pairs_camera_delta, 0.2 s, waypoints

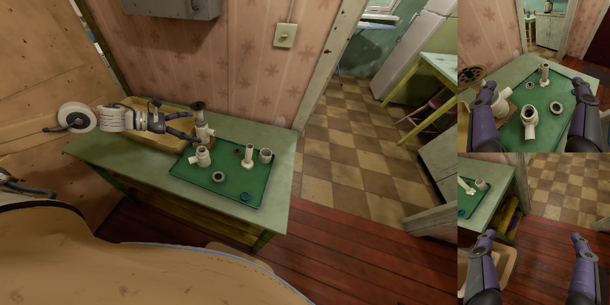R 536 198 245, 2 -5 100, 99 11 -2, 126, tips 0 -74 146, 0 74 147. L -127 -96 553, 88 1 48, 32 73 -61, 126, tips 0 75 146, 0 -74 147. Base. Head 21 50. Camera 625, 0 -64 -77

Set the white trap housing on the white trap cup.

R: position x=-9 y=-4 z=+12 rotation rx=+1.4 ry=-1.0 rz=+8.6 grip=-13 thumb thumb_x=+0 thumb_y=+11 thumb_z=+0 index index_x=+0 index_y=-11 index_z=+0 | L: position x=-2 y=+8 z=+7 rotation rx=-0.8 ry=-2.2 rz=-1.1 grip=-14 thumb thumb_x=+0 thumb_y=-11 thumb_z=+0 index index_x=+0 index_y=+12 index_z=+0 | base forward=+0 left=+0 turn_left=+0.0
